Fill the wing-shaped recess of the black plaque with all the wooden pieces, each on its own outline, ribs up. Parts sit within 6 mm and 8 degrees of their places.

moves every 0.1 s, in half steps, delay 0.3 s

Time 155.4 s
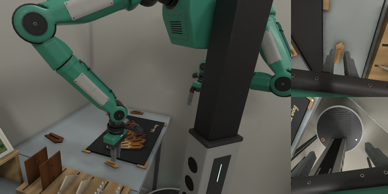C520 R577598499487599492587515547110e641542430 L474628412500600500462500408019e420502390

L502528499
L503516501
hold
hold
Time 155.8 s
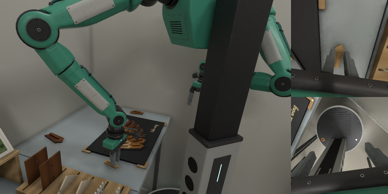C520 R577598499487599492587515547110e641542430 L474634412500600500459500409019e422506390

L501498502500500500496
hold
L501500502500500500496
hold
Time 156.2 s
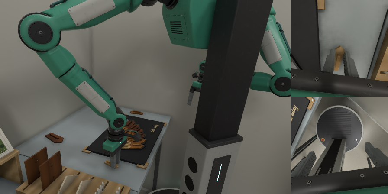C520 R577598499487599492587515547110e641542430 L474635412500600500459500409015e422507390

L503498501500500500497
hold
L502498499500500500497
hold
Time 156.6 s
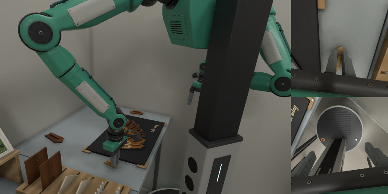C520 R577598499487599492587515547110e641542430 L474635412500600500459500409008e422507390

hold
hold
L501482502
L502466503
L500454512499492503500
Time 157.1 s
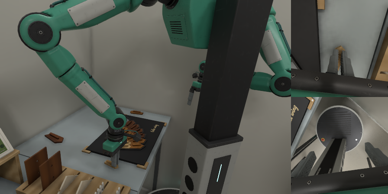C520 R577598499487599492587515547110e641542430 L474635412500600500459500409007e422507390

L499452524499478503500
L496458545500458500500
L495470565500440500500
L493484588500424500500
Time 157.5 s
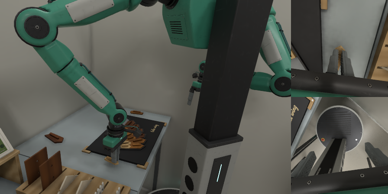C520 R577598499487599492587515547110e641542430 L474628414500600500463500407007e419502391

L492496598500416500500
L492500605500412500500
L494498604501412502500
L493498603501412502500
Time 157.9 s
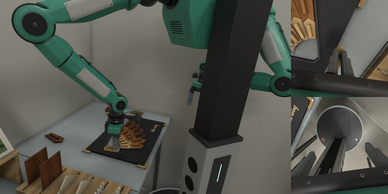C520 R577598499487599492587515547110e641542430 L472623431500600499518499402007e419503392

L493500603503412501500
L494506590502424499500
L495510577500436500500
L497518554500458500500
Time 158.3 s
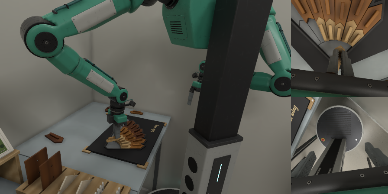C520 R577598499487599492587515547110e641542430 L470623451500600499568500427007e424514394

L500522533501478502500
L500516514
hold
L500500500500500500500
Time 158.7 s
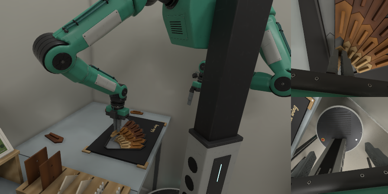C520 R577598499487599492587515547110e641542430 L468626465500600500592499460007e431524397

L503498501
L503498501
hold
hold
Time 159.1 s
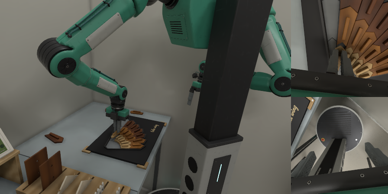C520 R577598499487599492587515547110e641542430 L468627466500600500593500462007e431525397

hold
L503498498
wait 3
L500506500
L500514500500502500500
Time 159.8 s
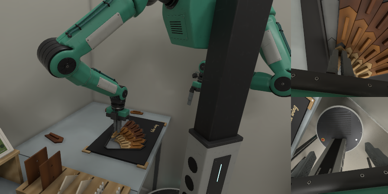C520 R577598499487599492587515547110e641542430 L468627466500600500593500462007e431525397

L502516499
L503514501
L507508503
L509504506
L508504505
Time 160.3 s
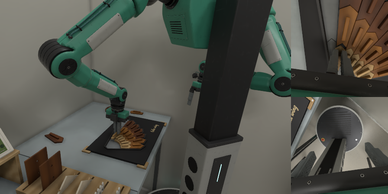C520 R577598499487599492587515547110e641542430 L468630466500600500592500462007e432526397

L504504502
hold
hold
hold
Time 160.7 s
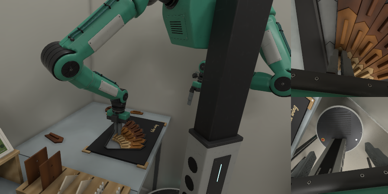C520 R577598499487599492587515547110e641542430 L469632467500600500592500462007e433528398

L502498499500500500504
hold
L502492499
L503478501
L498464508500496500500
